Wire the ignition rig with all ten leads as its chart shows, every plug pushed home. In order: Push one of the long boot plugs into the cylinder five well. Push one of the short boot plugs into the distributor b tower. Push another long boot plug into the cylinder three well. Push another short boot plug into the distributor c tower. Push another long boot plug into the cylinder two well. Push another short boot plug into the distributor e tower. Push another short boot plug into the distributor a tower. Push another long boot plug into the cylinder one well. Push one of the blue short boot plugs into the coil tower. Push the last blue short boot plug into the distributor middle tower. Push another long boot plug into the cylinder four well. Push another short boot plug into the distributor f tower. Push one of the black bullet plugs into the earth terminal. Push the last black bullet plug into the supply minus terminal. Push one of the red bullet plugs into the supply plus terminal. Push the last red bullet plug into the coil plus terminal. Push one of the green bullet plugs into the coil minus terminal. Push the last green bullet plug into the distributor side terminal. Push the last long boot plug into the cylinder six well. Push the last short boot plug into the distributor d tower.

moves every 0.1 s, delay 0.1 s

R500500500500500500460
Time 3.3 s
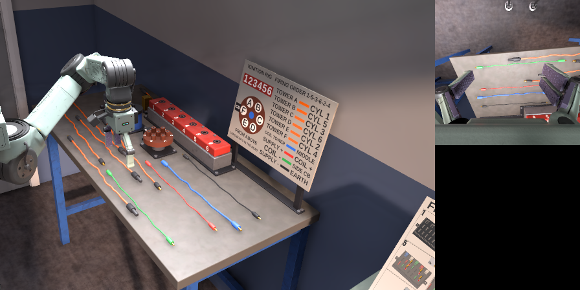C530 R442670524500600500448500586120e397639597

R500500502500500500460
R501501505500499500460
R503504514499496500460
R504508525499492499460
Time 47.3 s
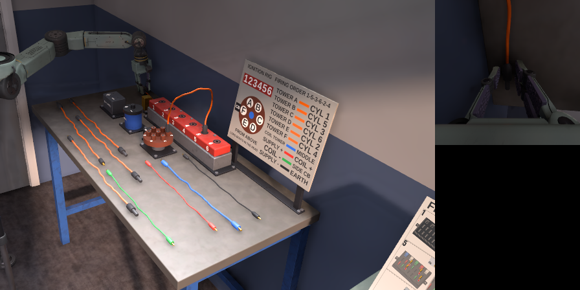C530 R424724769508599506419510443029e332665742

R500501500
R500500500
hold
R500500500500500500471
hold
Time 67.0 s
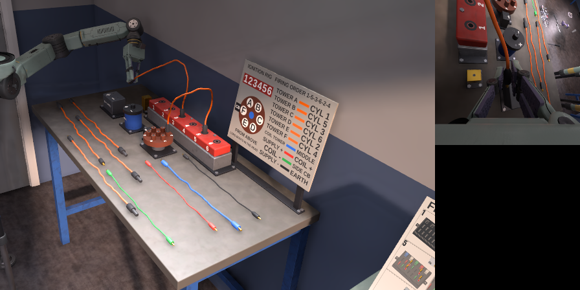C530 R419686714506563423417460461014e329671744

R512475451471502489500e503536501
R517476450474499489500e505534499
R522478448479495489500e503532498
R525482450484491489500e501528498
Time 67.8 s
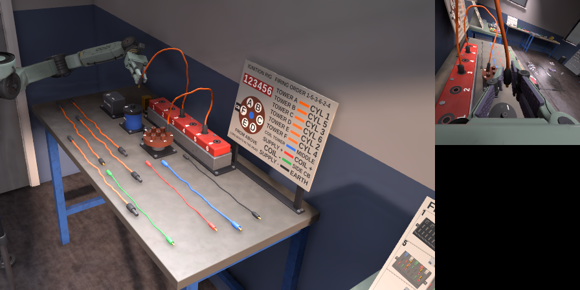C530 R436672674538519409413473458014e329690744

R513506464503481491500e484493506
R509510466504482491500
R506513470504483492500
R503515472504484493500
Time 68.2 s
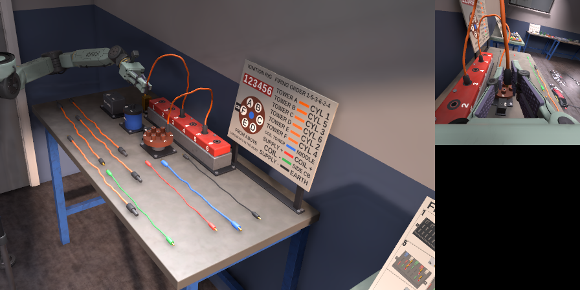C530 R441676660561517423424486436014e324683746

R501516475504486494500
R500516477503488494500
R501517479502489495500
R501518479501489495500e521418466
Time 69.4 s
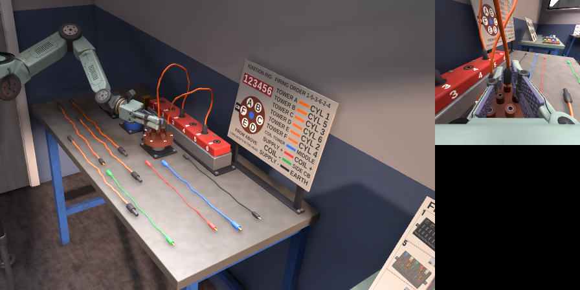C530 R457698632587510452452500412014e354652727

R507501495e506505497
R505500497
hold
hold
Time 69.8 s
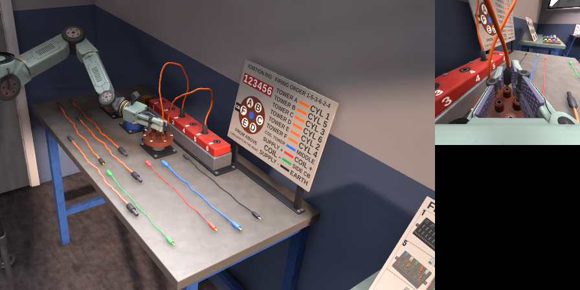C530 R459698631587510452452500413014e356654726

R500500500
hold
hold
hold
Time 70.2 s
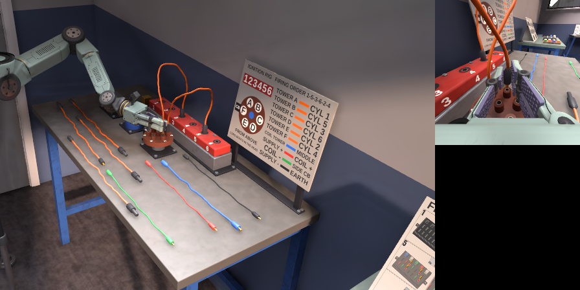C530 R459698631587510452452500413014e356654726

hold
hold
R500502500
R500504500499500500500
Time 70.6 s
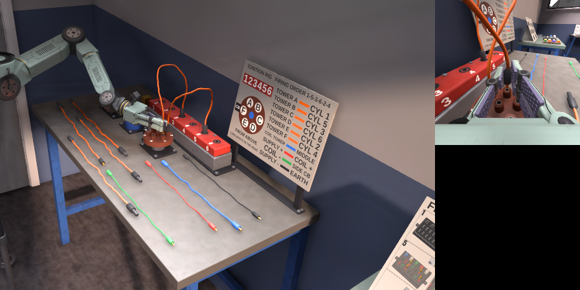C530 R459698631587510452452500413014e356654726

R500506500
R500507500
R500508500
R500507500
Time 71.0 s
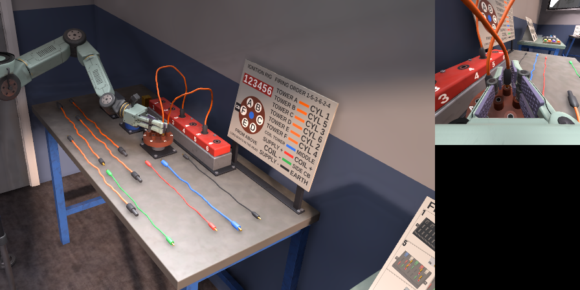C530 R459701631587509452452499412014e357657726

R500506500500500501500
hold
hold
hold
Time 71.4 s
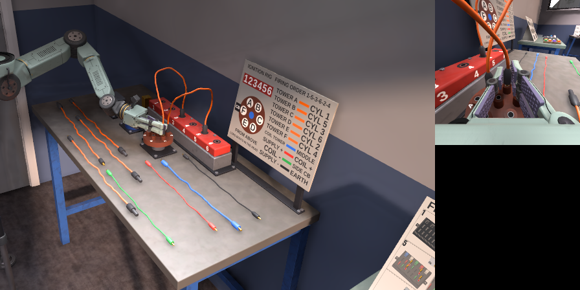C530 R459702631587509452452499412014e357658727

R500506500
R500510500
R500514500
R500516500
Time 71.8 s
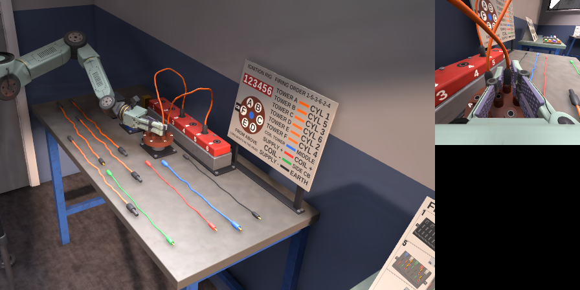C530 R459703631587508452452499412014e358660727

R500514500
hold
hold
R500507500
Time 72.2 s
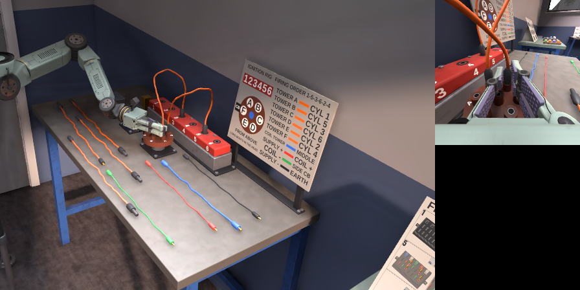C530 R459704631587507452452499412014e358662727

R500503499
R500501499
R500499500
hold
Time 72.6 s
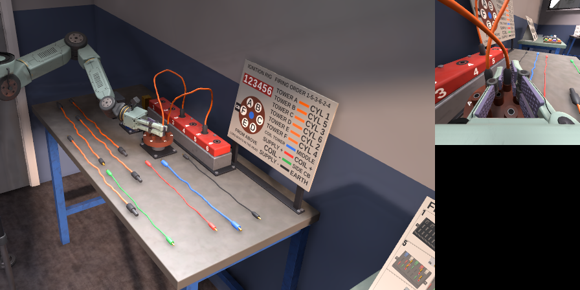C530 R459704631587509452452498412014e357660727

hold
R500499500500500500510
R500500500500500500509
hold
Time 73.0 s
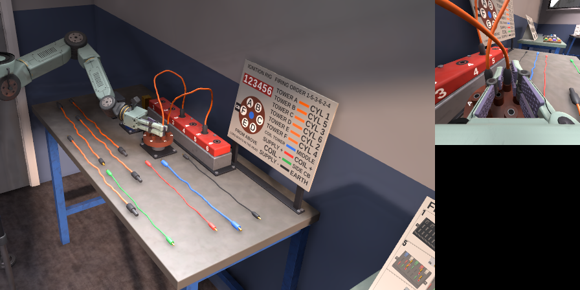C530 R459703631587509452452498412020e357659727

hold
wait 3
R498497501
R494494503
R485493508
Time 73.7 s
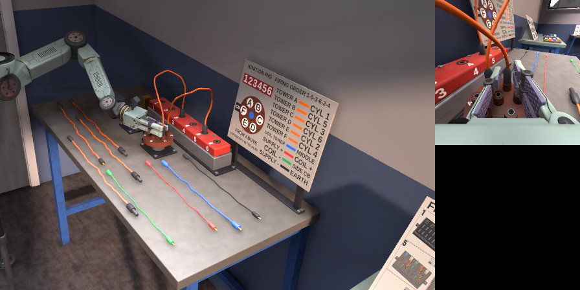C530 R458703631587510452452498412023e356658727

R476493513499499500500
R468492516495497503500
R465491514491495507500
R473492504485491512500
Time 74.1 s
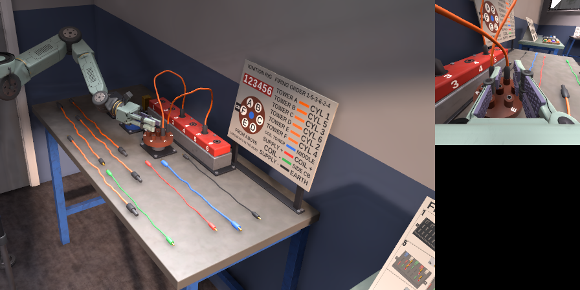C530 R448699636588510454454493411023e346654733

R486495493480487515500e505497496
R495497485478485517500e518506491
R498499484479484518500e523505486
R499500484481483519500
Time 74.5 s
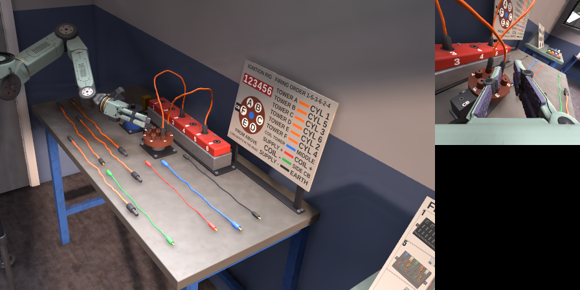C530 R442697633592518467476460411023e351654730

R498502486482482519500
R497503489483481519500
R495504492484480520500
R493505494485479520500
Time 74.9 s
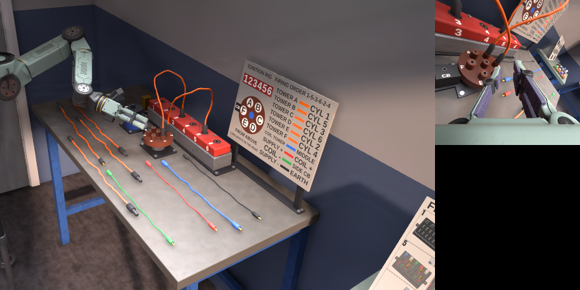C530 R441698628592536484512436424023e361653721

R491505496486477521500
R490506498487477521500e519498477
R489506499486476520500e517500479
R489506499486475520500e516504481
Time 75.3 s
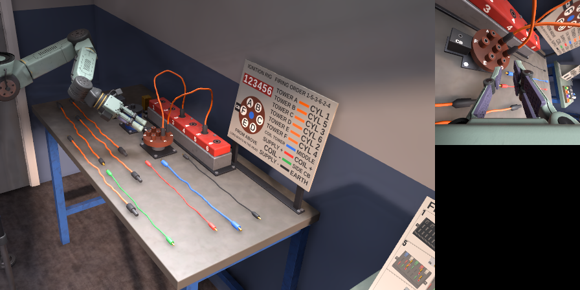C530 R437700627580561502553432449023e369653712

R489507500486476521500e514507483
R489506499486475521500
R489505498487475520500e512506485
R488504496487475520500e509501486
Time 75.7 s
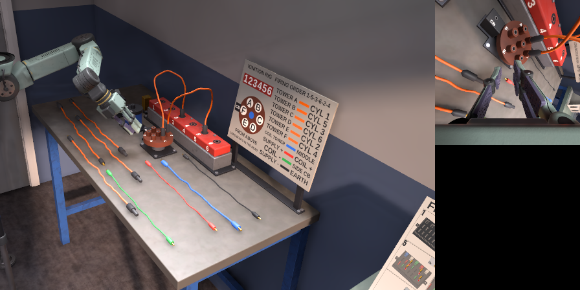C530 R432703626556582511583445487023e375656706

R489504495487475521500e508503488
R490506495487475521500e509510490
R490509494487475521500e510516490
R491514494489476521500e509519492
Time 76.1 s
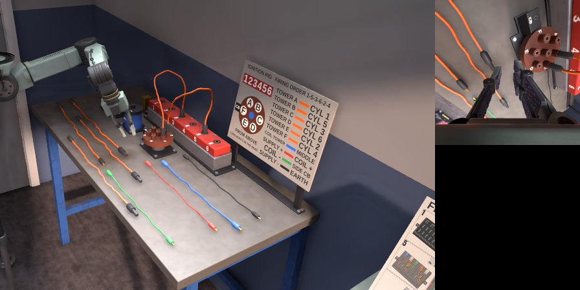C530 R428705624525596508592474529023e379659702

R493517494491479520500e509519491
R495520495494486514500
R497520497497494506500
R498516499
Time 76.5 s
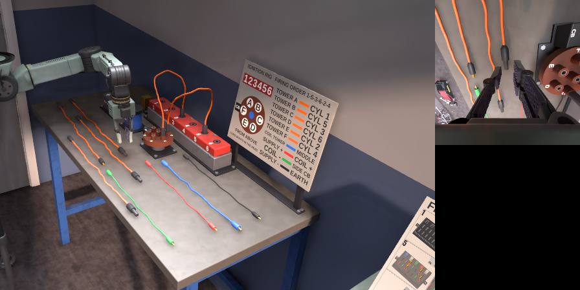C530 R425712622500600500585500553023e381667700

R500509500500500500500
hold
hold
R500500500
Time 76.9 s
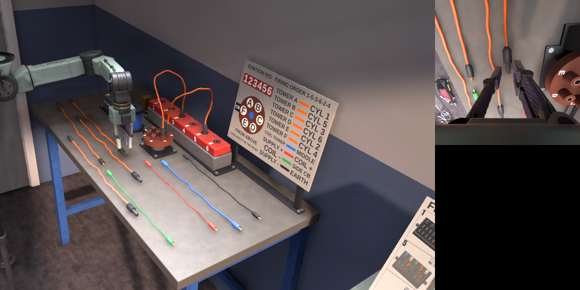C530 R425716622500600500585500553023e381668700

hold
hold
R496506506500497500506
R492512512501494500500
R491517515501495500500
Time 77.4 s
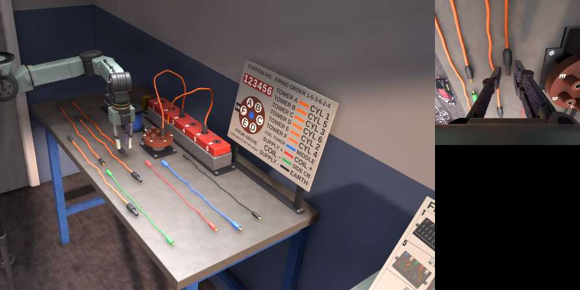C530 R423718624500600500582500557029e380669702

R492518513500497500500
R494515509e495507510
R496511505e497501505
R499505502e499501502
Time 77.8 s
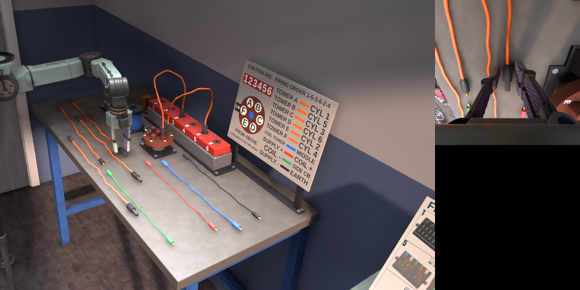C530 R420724628500600500581500559029e378672707

Re500501500
R500500500
hold
R500500500500500500471
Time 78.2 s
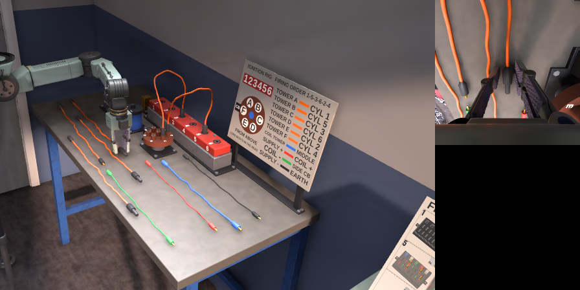C530 R420725628500600500581500559029e378672707

hold
R500500500
hold
hold
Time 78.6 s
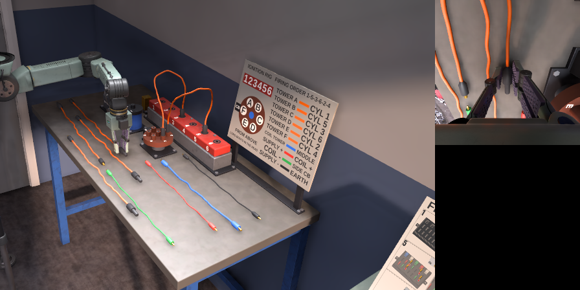C530 R420725628500600500581500559019e378672707

hold
hold
hold
R500496500
R500491500
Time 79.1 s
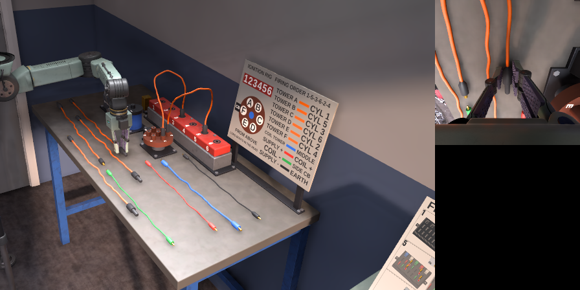C530 R420725628500600500581500559018e378672707

R500481499500501500500
R500470498499503499500
R503460493496512496500e497484501
R508457489493521492500e497486501
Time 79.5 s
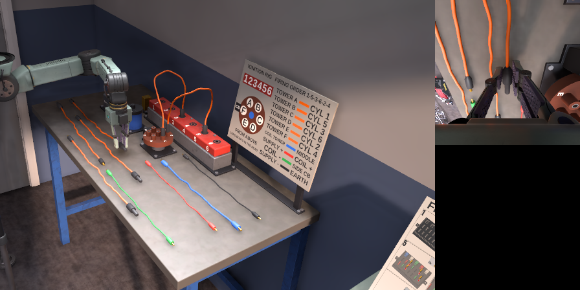C530 R420715627501600499583499556018e377667707

R516459486496526489500e501485494
R523464485502526487500e505482485
R530467484510524484500e508475475
R532471486516521483500e508470468
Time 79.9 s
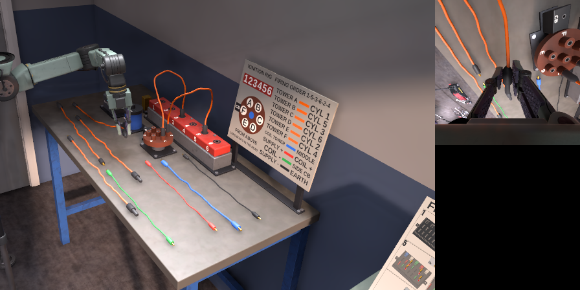C530 R428699622516599494596486523018e379660701

R534474488521519482500e506466464
R534476490524516483500
R532478493527513483500
R530480495529511484500
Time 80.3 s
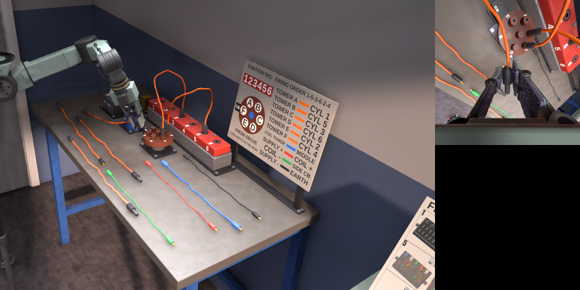C530 R442688617538591517592463490018e381647686

R528482497531509484500
R525484500532506484500e499480461
R520487504532504485500e498484465
R516489508532503486500e498489469
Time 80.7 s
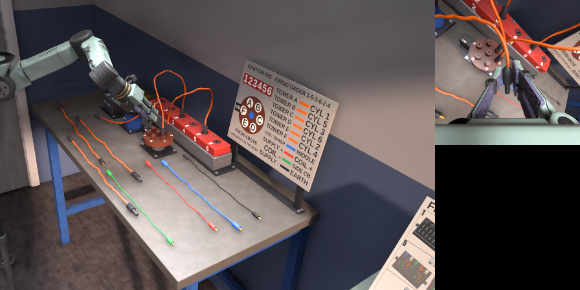C530 R453681617559566547581456460018e382639669

R511494513532502487500e498494475
R506496517533501487500e498496480
R498500523533501489500e498496488
R493502527533503492500e498496497
